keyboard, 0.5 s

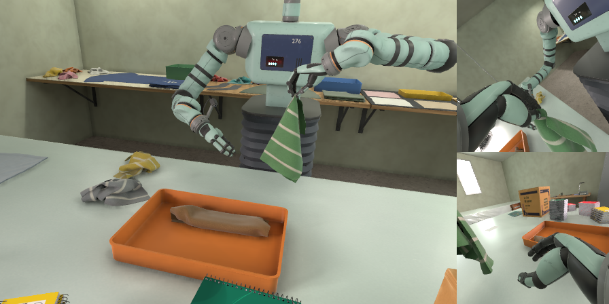R 20 334 871, 80 61 0, 1 -1 -100, 33, tips 12 17 104, 18 62 105, 4 63 105. L 209 158 886, -23 94 24, 88 31 -36, 0, tips 11 -37 103, 17 -46 105, 6 -48 105. Base. Camera 470, 1 37 93, 100 -3 0

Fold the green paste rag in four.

R> d38 w18 e14 l5
